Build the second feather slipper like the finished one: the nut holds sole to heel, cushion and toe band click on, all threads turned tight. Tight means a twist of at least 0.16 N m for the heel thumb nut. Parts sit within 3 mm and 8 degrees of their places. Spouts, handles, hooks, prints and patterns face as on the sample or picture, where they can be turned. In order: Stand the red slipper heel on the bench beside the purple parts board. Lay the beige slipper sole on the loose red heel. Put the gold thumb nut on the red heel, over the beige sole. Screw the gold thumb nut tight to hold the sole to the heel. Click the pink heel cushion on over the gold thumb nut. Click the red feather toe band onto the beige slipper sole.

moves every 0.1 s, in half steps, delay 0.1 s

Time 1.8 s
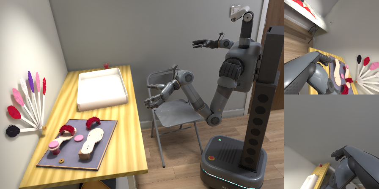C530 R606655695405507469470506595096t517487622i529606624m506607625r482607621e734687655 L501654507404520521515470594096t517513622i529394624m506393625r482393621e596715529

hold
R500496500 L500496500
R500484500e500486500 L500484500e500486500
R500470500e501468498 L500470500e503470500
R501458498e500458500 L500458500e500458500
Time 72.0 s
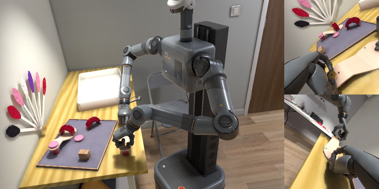C530 R465713515496593464491464407000t535577594i530610620m506540565r487538559e473640634 L466695459501600499599499485010t517473608i525438609m506456570r487460562e574648423

L495498504504598501500m500500497r500500497
L495498506503594500500m500500497
L497498508501596498500m500500497r500499498
Ri499493502 L498496509504606498500
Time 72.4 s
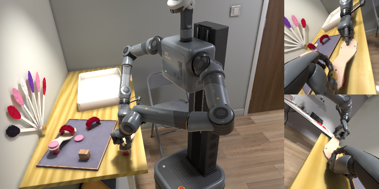C530 R465713515496593464491464407000t535577594i530610620m506540565r487538559e473640634 L466696460500600499564499423010t518473608i525438609m506456566r487460559e567637419

L500496510504612498500m500499498r500499498
L500496510503614500500
L503496510501614498500
L506496509501614498500m500500499r500498499
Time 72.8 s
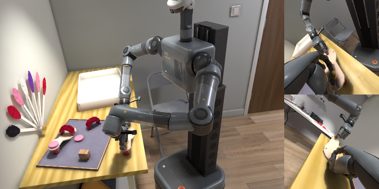C530 R465713515497593464491464407000t535577594i530610620m506540565r487538559e473641634 L466696461499600500486500401010t518473608i525438609m506455564r487459557e549639423

L504494508501596498500t500497499i500505498r500499500
L501494506500552497500t500499500i500501500m500500501r500500501
Lt500501500i500499500m500500501r500501501
Ri499494503 Lt500502500i500498500
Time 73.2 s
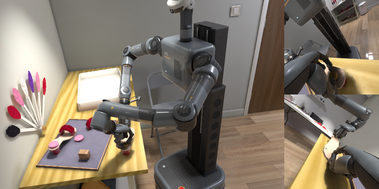C530 R465713515497593464491464407000t535577594i529610620m506540565r487538559e474641634 L467695462499600500436500423010t518473608i525438609m506455564r487458557e535638429

R499510504 L497498500500484500500t500503500i500497500
L496500499500446500500t500503500i500496500e536498479
L495500496498412499500t500507501i501491500m500501504r500501504
Ri500495502 L496502495500400500500t500505500i501491500m500501507r500501505
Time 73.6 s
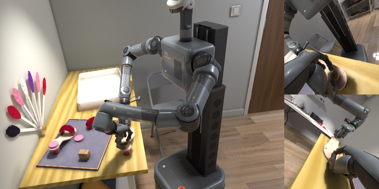C530 R465713515497593464491464407000t535577594i530610621m506540565r487538559e473640634 L466695462500600500459499409015t518477608i526434609m506455565r487458557e538638428

R499510502 L496502495499398502500m500501507r500501505
L496502492499398502500t499501499m500500506r500501506
L496502492500398500500m500500504
Ri500496501 L499502492500398503500
